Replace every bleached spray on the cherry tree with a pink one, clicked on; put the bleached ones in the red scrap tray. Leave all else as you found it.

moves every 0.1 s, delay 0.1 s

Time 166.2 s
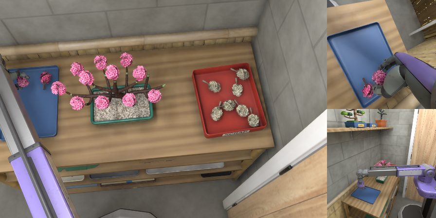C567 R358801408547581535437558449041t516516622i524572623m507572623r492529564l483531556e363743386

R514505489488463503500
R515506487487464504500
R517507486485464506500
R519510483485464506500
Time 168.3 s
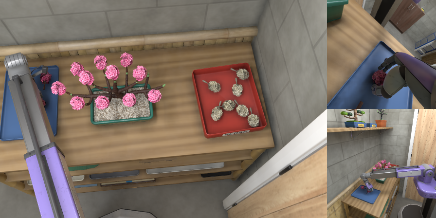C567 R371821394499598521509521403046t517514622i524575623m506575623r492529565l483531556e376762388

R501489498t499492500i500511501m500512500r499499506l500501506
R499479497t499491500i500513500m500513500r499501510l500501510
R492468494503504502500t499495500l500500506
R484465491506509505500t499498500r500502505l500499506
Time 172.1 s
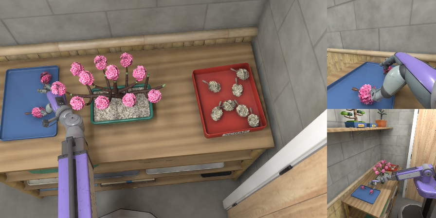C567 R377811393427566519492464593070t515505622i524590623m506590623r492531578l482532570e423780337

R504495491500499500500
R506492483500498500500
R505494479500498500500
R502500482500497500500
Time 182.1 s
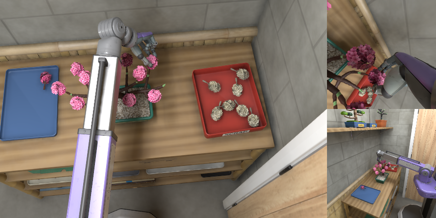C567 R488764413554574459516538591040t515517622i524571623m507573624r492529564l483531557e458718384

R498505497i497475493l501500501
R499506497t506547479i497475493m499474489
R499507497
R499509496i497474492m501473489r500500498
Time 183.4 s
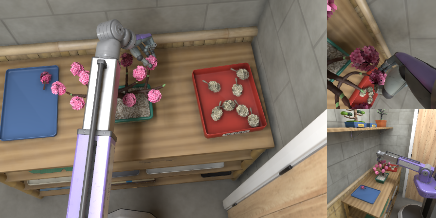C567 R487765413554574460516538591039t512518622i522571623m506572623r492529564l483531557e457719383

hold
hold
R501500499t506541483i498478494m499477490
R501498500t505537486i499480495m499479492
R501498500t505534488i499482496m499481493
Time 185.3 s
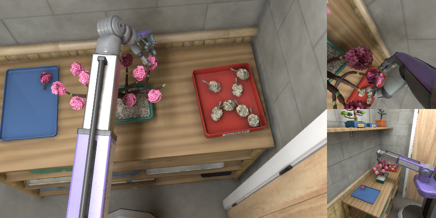C567 R487760415553574460516538591055t514510621i524580623m506581623r492528568l483530560e457714386

R471462523505504499500t501493501i500510500m500510500l500501505
R454469525510507499500t501497501r499502505l500501503
R438481524514510500500t501499500r499501504l500501506
R432493519515511502500
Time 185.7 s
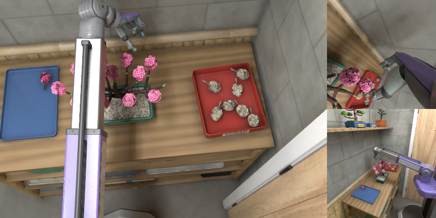C567 R473748424551578463523529593070t515504622i524590623m506590623r491530575l482531565e447705391

R430503515514511503500r500501502l500501505
R431510511513511503500l500501502
R430515508513511504500
R431519505513510504500l500501501
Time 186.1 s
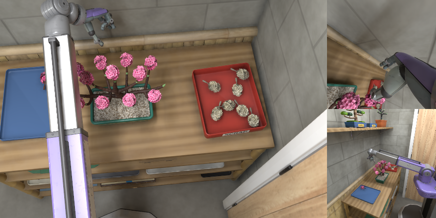C567 R441751431542586473538510592070t515505622i524590623m506590623r491532578l482532570e417708394

R433524502512510504500
R434528500512511504500
R436531498512511504500
R436535495512511504500
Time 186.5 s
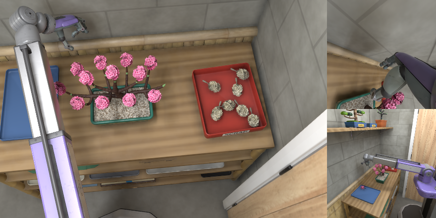C567 R417761432536591481550499587070t515505622i524590623m506590623r491532578l482532570e400715392

R439538493513511504500
R442540492514511504500
R443544491514511503500
R446547490515511503500
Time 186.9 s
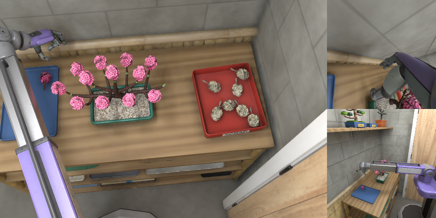C567 R390779430529595495564484575070t515505622i524590623m506590623r491532578l482532570e371735387

R450550490517511502500
R455552491518510502500
R464550493517509502500
R476543496513506501500
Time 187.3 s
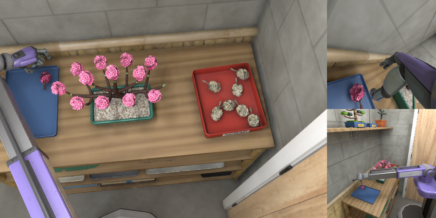C567 R371800427528595514574470560070t515505622i524590623m506590623r491532578l482532570e353757380

R488532499509504501500
R497520501
R501510501
R502503500
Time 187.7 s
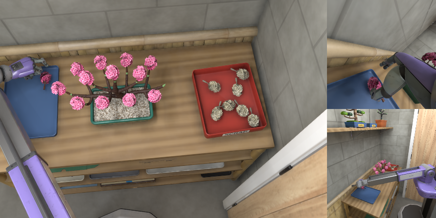C567 R368810428528594520576465555070t515505622i524590623m506590623r491532578l482532570e349768379

hold
hold
hold
hold
R503508501t500504500i500497500m500497500
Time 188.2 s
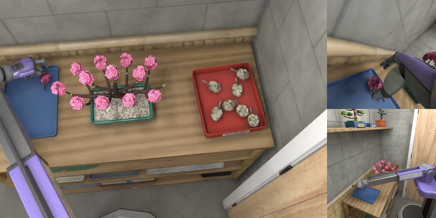C567 R368810428528594520576466555070t515505622i524590623m506590623r491532578l482532570e349768379

R505518502500499500500t500505500i500496500m500495500
R506523503i500495500
R506521503i500494500m500495500
R505515503t499502500i500493500m500495500
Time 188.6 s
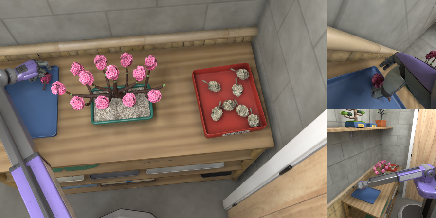C567 R369817429528594520576466555062t516509622i524586623m506586623r491532578l482532570e350773380

R503509501i500493500m500495500
R502504500t500502500i500494500m500495500
Rt500503500i500494500m500495500
Rt500504500i500495500m500494500
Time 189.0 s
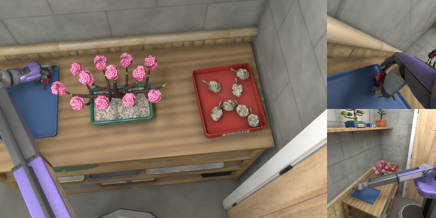C567 R370821429528594520576466555052t515511622i524578623m506580623r491532578l482532570e351777380

Rt500504500i500495500m500494500
Rt500504500i500496500m500494500
Rt500504500i500496500m500494500
Rt500504500i500496500m500494500
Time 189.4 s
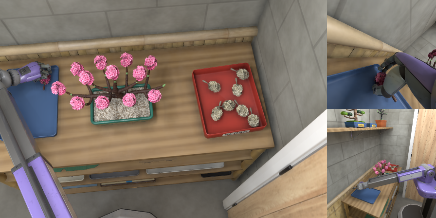C567 R370821429528594520576466555041t515516622i524571623m506573623r491532578l482532570e351777381

Rt500499499i500496500m500499499
Ri500496500m500500499
R501498499t500499500i500496500
R501495499t500499500i500496500
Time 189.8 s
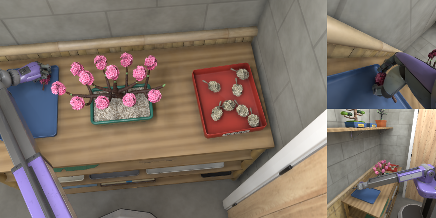C567 R370821429528594520576466555040t515515622i524567623m506573623r491532578l482532570e351777381

R501491499t500499500i500496500
R500486499i500496500
R500484499i500496499
R500488499i500496499
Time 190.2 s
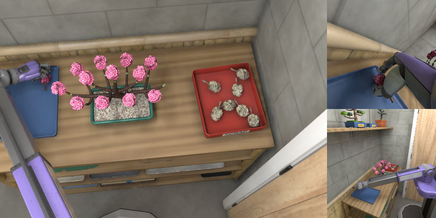C567 R370816429528594520576466555038t515514622i524562623m506572623r491532578l482532570e351774380

Rt500499500i500497499
Ri500499500
hold
Rt499499500
hold
Ri500499500
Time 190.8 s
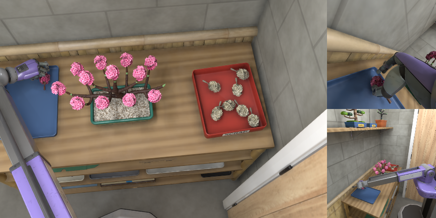C567 R370815429528594520576466555038t515512622i524559622m506572623r491532578l482532570e351773380

Rt500499500
Ri500498499
Ri500496499
Rt500499500
R500494498t500504500i500518502m500507500
R497485496t500501500i501527501m500510500
R495480495t500497500i500528501m500513500
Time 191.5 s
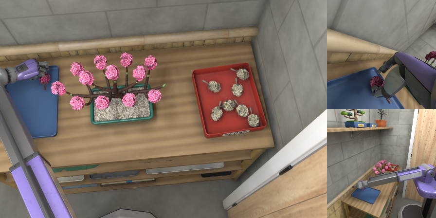C567 R369813428528594520576466555045t515514622i524570623m506578623r491532578l482532570e350771380

R496483495t500492500i499519499m500512500
R498490497t500492500i499511500
R500498499m500505500
R501502500
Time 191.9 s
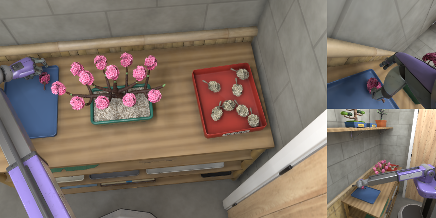C567 R367809427528594520576466555069t515506622i524590623m506589623r491532578l482532570e349767379

hold
R502500499
hold
hold
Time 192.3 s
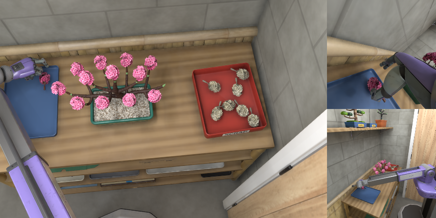C567 R368810427528594520576466555070t515505622i524590623m506590623r491532578l482532570e349768378

hold
R503508502500500501500t500502500i500498500m500497500
R504518503t500504500i500496500m500495500
R505523504i500495500m500495500
R505521503t500504500i500494500m500495500
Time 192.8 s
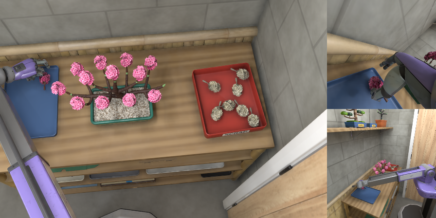C567 R368815428527594520576466555065t515507622i524587623m506587623r491532578l482532570e350773380

R505515502i500493500m500495500
R504509501t500502500i500493500m500495500
Rt500503500i500494500m500495500
Rt500503500i500494500m500495500
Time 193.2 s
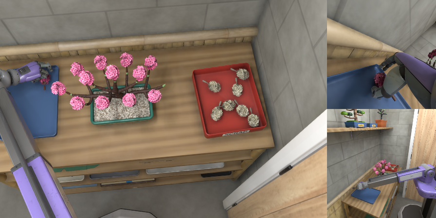C567 R370821429527594520576466555055t515511622i524579623m506581623r491532578l482532570e351777380

R501499500t500504500i500495500m500495500
Rt500504500i500495500m500495500
Rt500504500i500496500m500495500
Rt500504500i500496500m500495500
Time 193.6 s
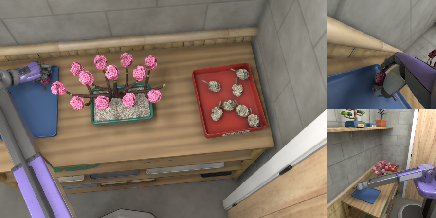C567 R370821429527594520576466555044t515515622i524573623m506575623r491532578l482532570e351777381

Rt500504500i500496500m500495500
Rt500499500i500496500m500500499
Ri500496500m500501500
Ri500496500
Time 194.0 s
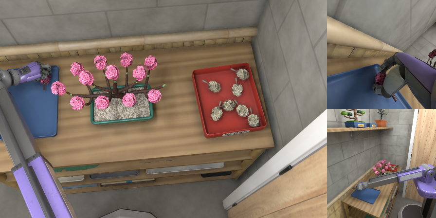C567 R370821429527594520576466555040t515516622i524569623m506573623r491532578l482532570e351777381

R501495499i500496500
R500490499i500496500
R500485499i500496500
R500484499i500496500
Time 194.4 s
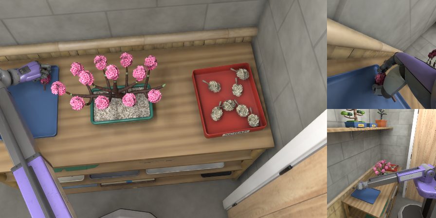C567 R370819429527594520576466555039t515515622i524564623m506574623r491532578l482532570e351775380

R500489499i500496499
Ri500496499
Ri500497499
Ri500499500
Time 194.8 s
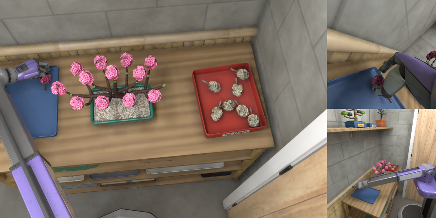C567 R369815429527594520576466555036t515515622i524559622m506574623r491532578l482532570e351772380

Ri500501501
hold
Ri500499500
Ri500496499
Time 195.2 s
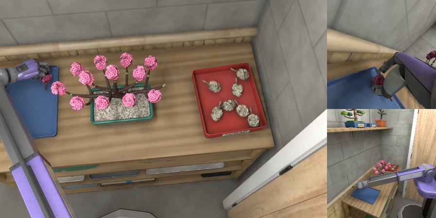C567 R369815429527594520576466555037t515515622i524559622m506574623r491532578l482532570e351773380

hold
Ri500496499
Ri500497499
R501497499t500506500i501506501
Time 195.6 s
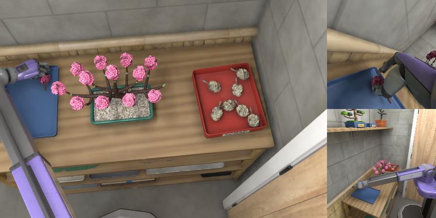C567 R369815429527594520576466555035t515515622i524555621m506574623r491532578l482532570e351773380

R499490497t500503500i501523502m500503500
R497482495501501500500t500499500i501526502m500507500
R496481495t500493500i499523501m500510500
R497485496t500489500i499515500m500511500
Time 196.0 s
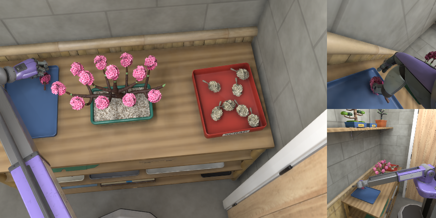C567 R368811428527594521576466555045t515517622i525576623m506578623r491532578l482532570e350768379

R499493497t500489500i499511500m500510500
R501501499
hold
hold
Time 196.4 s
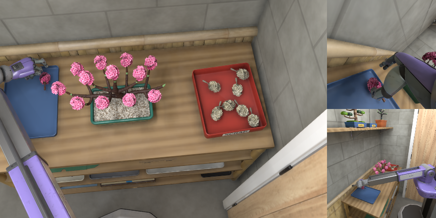C567 R368810427527594521576466555069t515506622i524589623m506589623r491532578l482532570e349768379

hold
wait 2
R503509501499500500500t500502500m500499500
R505519503t500505500i500496500m500496500
R506524504499499500500m500495500
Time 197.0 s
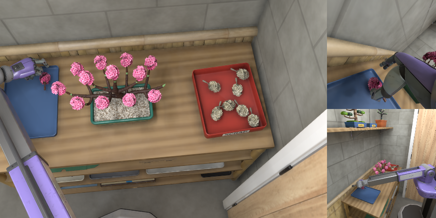C567 R368812428528594520576466555069t515506622i524590623m506590623r491532578l482532570e350771380

R505521503t500504500i500495500
R504515502i500495500m500495500
R503509501t500502500i500494500m500495500
Ri500494500m500495500
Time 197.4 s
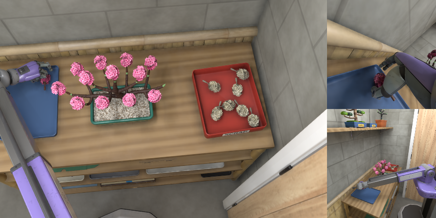C567 R370820429528594520576466556058t515510622i524583623m506584623r491532578l482532570e351777381

R502501500t500503500i500495500m500494500
Rt499503500i500495500m500494500
Rt499504500i500495500m500494500
Rt500504500i500495500m500494500
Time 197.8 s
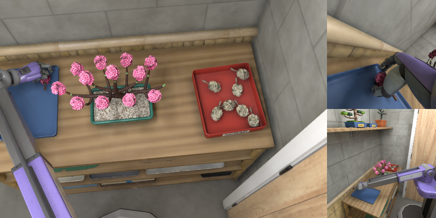C567 R370821429528594520576466556048t515513622i524577623m506577623r491532578l482532570e351777381

Rt500504500i500495500m500494500
Rt500504500i500495500m500494500
Rt500499500i500495500m500499499
Ri500495500
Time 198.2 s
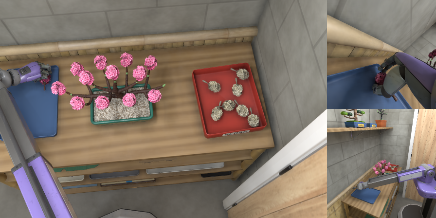C567 R370821429528594520576466556040t515516622i524571623m506572624r491532578l482532570e351777381

R501498499i500495500
R501495499i500495500
R500491499i500495500
R500486499i500495499
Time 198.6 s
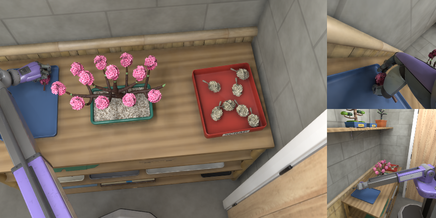C567 R370820429527594520576466556039t515515622i524565623m506572623r491532578l482532570e351776381

R500484499i500495499m500501500
R500488499
Ri500499500
hold
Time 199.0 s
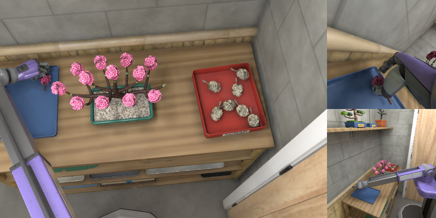C567 R370815429527594520576466556036t515515622i524560622m506573623r491532578l482532570e351773380

hold
Ri500498500
Ri500497499
Ri500496499
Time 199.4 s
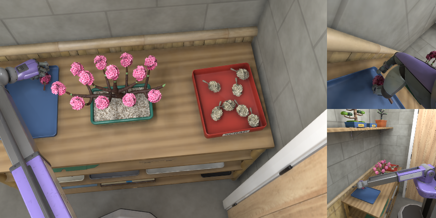C567 R369815429527594520576466556036t515515622i524559622m506573623r491532578l482532570e351773380

Ri500497499
Ri500502501
hold
hold
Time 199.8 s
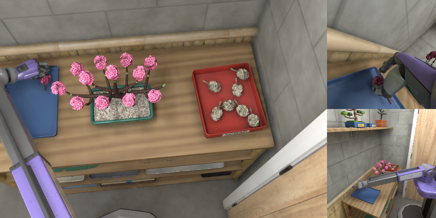C567 R369815429527594520576466556035t515515622i524557622m506573623r491532578l482532570e351773380

Ri500498500
Ri500496499
Ri500495499
Ri500496499
Rt500508499i500499500m500498500
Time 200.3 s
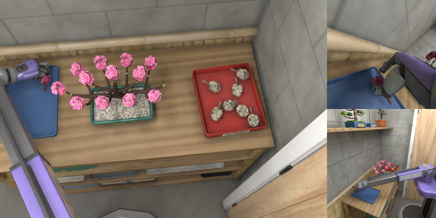C567 R369815429527594520576466556034t515515622i524554621m506573623r491532578l482532570e351773380

Rt501517497i499496499m500494499r500499496l501499498
Rt500506500i500498500m500497501r500500499l500500501
Rt500504501m500496501l500500501
Rt499502501m500497500r500500501
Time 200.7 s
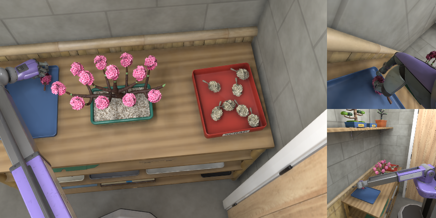C567 R369815429527594520576466556020t515525621i523551620m506569623r491531577l482532569e351773380

Rt500505500m500494500
Rt500506500m500494500
Rt500506500
Rt500505500m500495500
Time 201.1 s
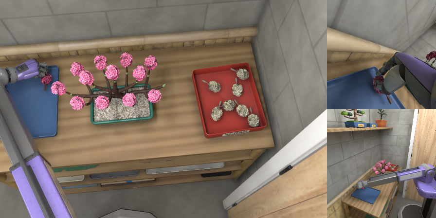C567 R369815429527594520576466556014t515529622i524551620m506564623r491532578l482532570e351773380

R501494499t499500500i500514503m500502500
R502485498501501500500t500495500i501517503m500507500
R502478495504506501500t500491500i501518502m500511500
R503478490508513503500t500489500i500514500m500512500
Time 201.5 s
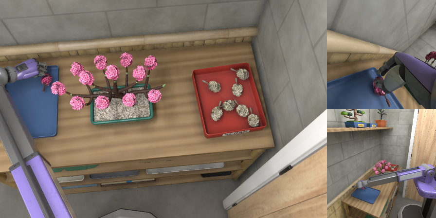C567 R370812429528594520577466554021t515529622i524564623m506566623r491532578l482532570e351769380

R503483488512518505500t500488500i499512500m500511500
R504489489513521507500t500488500i499512500m500511500
R503497493511519507500t500488500i499512500m500511500
R503504497508514506500t500488500i500512500m500512500
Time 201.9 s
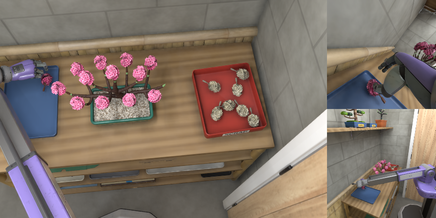C567 R370806425526592528590466528049t515516622i524580624m507580623r491532578l482532570e348766380

R503508499505508504500t500491500
R503508500
R502504500
hold
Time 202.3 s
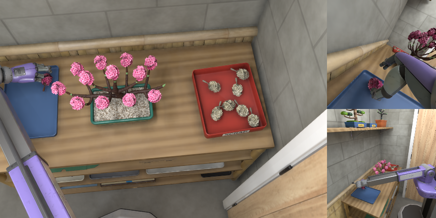C567 R371809425525592531593469517069t515506622i524589623m507589623r491532578l482532570e348769381

R501499499
hold
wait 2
R504509500t500504500i500498500m500497500
R505519500t500505500i500496500m500495500
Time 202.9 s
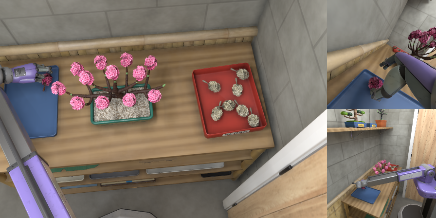C567 R371810425525592531593469517069t515505622i524590623m507590623r491532578l482532570e348769381

R506524501500500501500t500505500i500495500
R505521501i500495500m500495500
R504515501t500502500i500494500m500495500
R502509501i500494500m500495500
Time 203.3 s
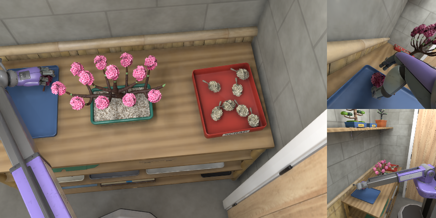C567 R373818425525592531594469517060t515510622i524584623m507585623r491532578l482532570e350776381

R502504500t500502500i500494500m500494500
Rt500503500i500495500m500494500
Rt500504500i500495500m500494500
Rt500504500i500495500m500494500
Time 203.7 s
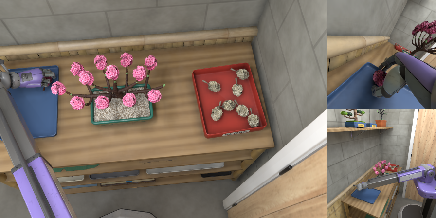C567 R373821425525592531594469517050t515513622i524578623m506578623r491532578l482532570e350779381

Rt500504500i500495500m500494500
Rt500499499i500495500m500499499
Ri500495500
Rt500501500i499500500m500497499
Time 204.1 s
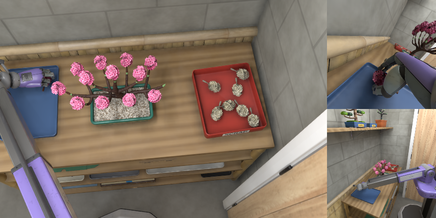C567 R373821425525592531594469517044t515514622i524571623m506574623r491532578l482532570e350778381

Rt500511499i499498500m500493499r500499498l501500499
Rt501519497i499495499m500490498r500499496l501499497
R501495500t502523495i499491498m499489497l502499496
R500491499t501521495m499488496r500499496l502499496
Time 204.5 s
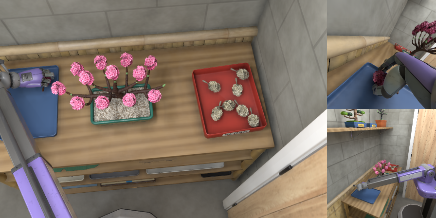C567 R373821425525592531594469517041t515516622i523571623m507573623r491531576l482531568e350778381

R500486499i499489498m499486496r500499496l502500496
R500484498r500499496l501500496
R501488499r500499496l501499496
Rt501521495i499491498m500487496r500499496l501499496
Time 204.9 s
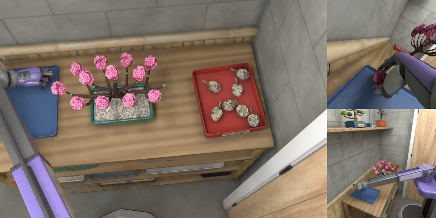C567 R373816425524592531594469517040t515516622i523570623m506572623r492530573l483531563e350774381

Rr500499496l501500496
hold
Rr500499496
R500498498497498500500t501520496i499492499m500488496r500500496l500501498
